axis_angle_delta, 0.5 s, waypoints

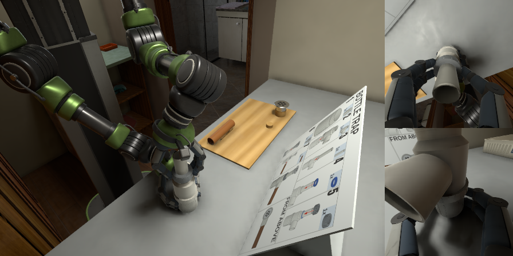R 527 108 25, 95 -10 -30, -10 -99 -1, 49, tips 0 -34 145, 12 32 146, -12 33 146. L 533 105 139, 1 0 -100, -31 -95 -1, 44, tips 0 30 145, 12 -32 147, -12 -32 146. Base. Camera 890 -50 544, -70 40 -59, 55 83 -10

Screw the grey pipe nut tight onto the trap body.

right position: -0.1 0.0 0.0; rotation: -0.75 0.26 0.61 0.2; gripper: 3.5; thumb: 0.0 3.3 -1.1; index: 0.0 -2.7 -0.9; middle: 0.0 -2.6 -0.7
left position: 0.0 0.0 0.0; rotation: 0.00 0.01 1.00 45.9; gripper: 5.2; thumb: 0.0 0.4 0.0; index: 0.0 -0.3 0.0; middle: 0.0 -0.4 0.0
base: 0.0 0.0 0.0
